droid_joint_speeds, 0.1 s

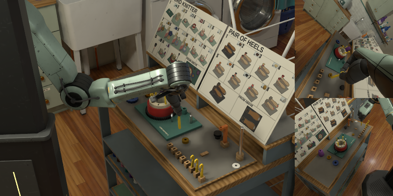R joints 100 22 88 43 -111 -105, 120 -515 216, 8 -23 -97, 96 28 1, 0, tips 19 47 148, 22 65 150, 8 53 77, -14 50 68. Torso joints 786. Base. Camera -1246 -460 1202, 83 3 -56, 0 -100 -5

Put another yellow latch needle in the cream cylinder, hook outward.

[-0.44, -0.35, 0.84, -0.02, 0.28, 1.11, 1.00, 0.000, 0.000, 0.000, 0.000, 0.000, 0.000, 0.000, 0.000, 0.000, 0.000, 0.000, 0.000, 0.000, 0.000, 0.000, 0.00]
